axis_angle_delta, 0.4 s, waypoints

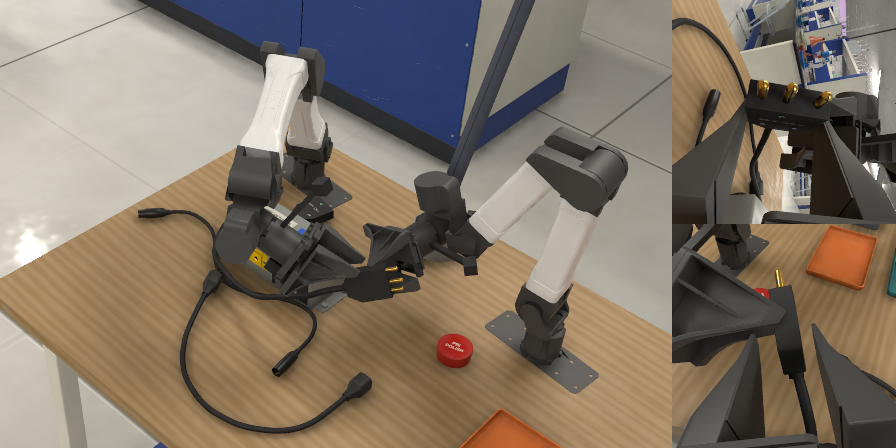R 307 87 180, -43 78 -45, 80 57 22, 43. L 282 118 156, 100 -4 -8, 6 -43 90, 53. Camera 1180 922 1234, -55 -55 -63, -74 67 6

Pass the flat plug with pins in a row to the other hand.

right position: 0.5 0.0 -2.1; rotation: -0.64 0.73 0.24 1.6
left position: 0.0 0.0 0.0; rotation: 0.13 -0.30 0.94 0.1; gripper: 4.3
